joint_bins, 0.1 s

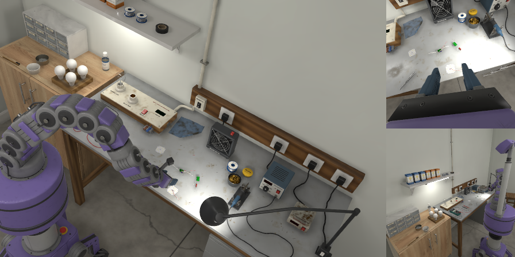R joints 79 14 -9 26 -92 -16 -130, 380 -494 178, 69 -7 -72, -11 -99 0, 53. Torso joints 104. Base. Camera -442 -986 1474, 62 32 -71, 57 -81 13

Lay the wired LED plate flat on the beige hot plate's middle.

127 130 128 127 130 129 124 157 128 128 128 128
